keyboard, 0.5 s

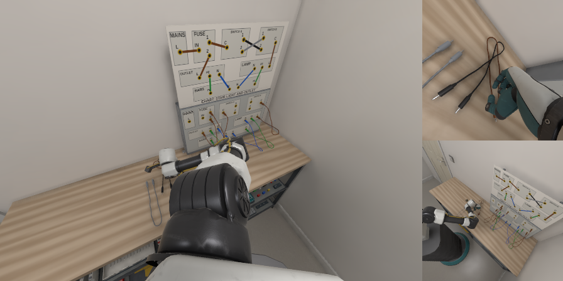R -220 714 477, 23 96 -16, -48 25 84, 7, tips 18 31 106, 18 63 108, 6 43 75, -10 40 66, -22 39 59. Base. Head -84 43. Camera 750, 0 68 73, 100 0 0

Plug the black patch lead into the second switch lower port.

> d6 f2 w23 i7 e27 j10
